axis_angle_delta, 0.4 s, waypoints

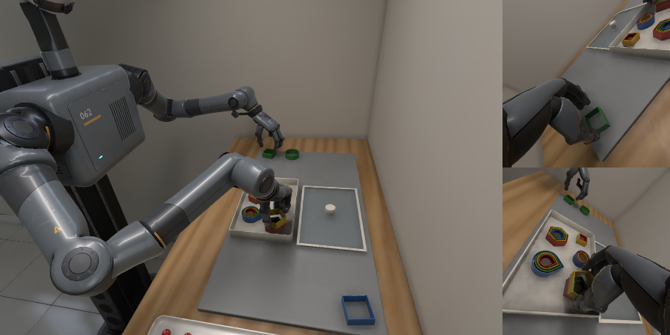R 552 6 67, 0 -1 -100, 33 94 -1, 51, tips 16 13 124, 27 81 125, 6 79 125, -13 42 57. L 463 429 63, 0 0 -100, -96 27 0, 52, tips 17 -12 124, 27 -80 125, 6 -80 125, -13 -40 67. Base. Camera 671 -593 606, -23 82 -53, 97 22 -9

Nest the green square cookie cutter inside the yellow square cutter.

right position: -0.2 0.0 -0.8; rotation: 0.04 -0.01 -1.00 0.5; gripper: 3.7; thumb: 0.1 1.1 -0.1; index: 0.0 -0.5 0.0; middle: 0.0 -0.7 -0.1; ring: 0.0 -0.1 0.0
left position: 0.0 0.0 -1.1; rotation: 0.58 0.39 0.71 0.4; gripper: 5.2; thumb: 0.0 0.1 0.0; index: 0.0 0.0 0.0; middle: 0.0 -0.1 0.0; ring: 0.0 0.0 0.0
base: 0.0 0.0 0.1
